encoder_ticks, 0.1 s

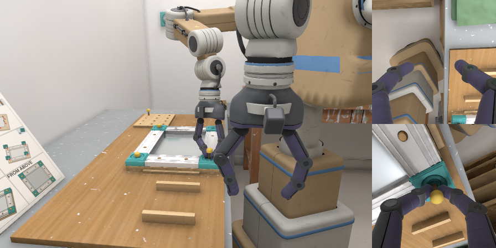R joints 89 -1 -107 103 -65 -12 66, 304 -5 67, 8 17 -98, -59 80 10, 4, tips 0 -9 146, 0 12 147. L joints 119 50 -124 114 -72 12 -52, 356 349 169, 0 0 -100, 92 -40 0, 58, tips 0 38 146, 0 -37 146. Torso joints 531. Base. Camera 540 641 374, -24 -92 -30, -96 26 -3
3058,2035,832,3216,1309,1907,2795,4,0,-9,146,0,12,147,3407,2614,637,3349,1230,2179,1453,58,0,38,146,0,-37,146,531,0,0,2048

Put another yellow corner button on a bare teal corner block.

3058,2035,831,3216,1309,1907,2795,13,0,-16,146,0,18,146,3407,2614,637,3349,1230,2180,1453,58,0,37,146,0,-37,146,531,0,0,2048
